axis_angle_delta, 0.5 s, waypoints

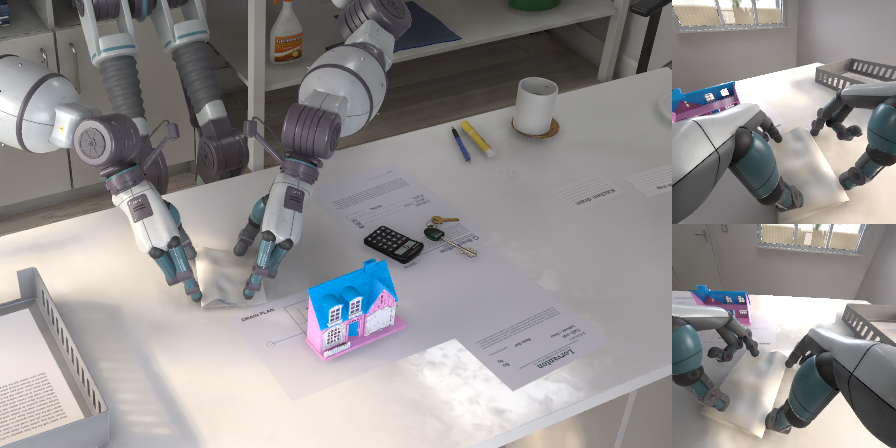R 842 -284 20, 13 43 -90, 95 -31 -1, 57, tips 22 5 154, 21 111 155, 9 55 93. L 872 -198 19, -15 -46 -88, -95 30 1, 61, tips 22 -2 153, 21 -114 154, 8 -54 93. Camera 2104 -780 1106, -69 42 -59, 49 87 5

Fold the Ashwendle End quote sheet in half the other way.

right position: 0.0 0.0 -0.2; rotation: 0.12 0.98 -0.16 0.2; gripper: 5.7; thumb: -0.1 0.0 -0.1; index: 0.0 0.0 -0.1; middle: 0.0 0.0 0.0
left position: -0.1 -0.2 -1.0; gripper: 6.2; thumb: 0.0 0.0 0.0; index: 0.0 0.0 0.0; middle: 0.0 0.0 0.0
